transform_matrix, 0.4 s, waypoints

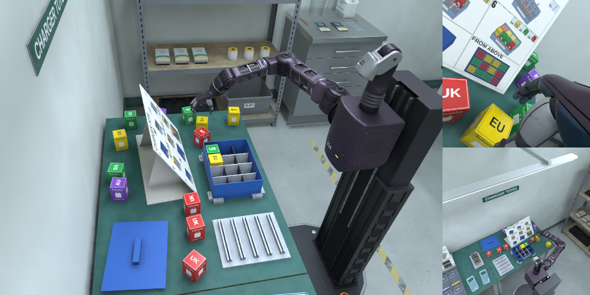R 520 -449 114, 3 -1 -100, 97 -23 3, 65, tips 12 0 105, 20 78 106, 5 79 105, -8 34 55, -18 33 50. Base. Camera 737 810 998, -19 -74 -65, -98 20 6
matrix: 0.231 0.973 0.029 0.520 0.973 -0.231 -0.007 -0.449 0.000 0.030 -1.000 0.114; gripper: 0.065; thumb: 0.012 0.000 0.105; index: 0.020 0.078 0.106; middle: 0.005 0.079 0.105; ring: -0.008 0.034 0.055; little: -0.018 0.033 0.050
base: 0.000 0.000 0.000

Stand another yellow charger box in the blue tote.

matrix: 0.224 0.974 0.030 0.520 0.975 -0.224 -0.009 -0.449 -0.002 0.031 -1.000 0.102; thumb: 0.013 0.000 0.105; ring: -0.008 0.033 0.055; little: -0.017 0.033 0.050
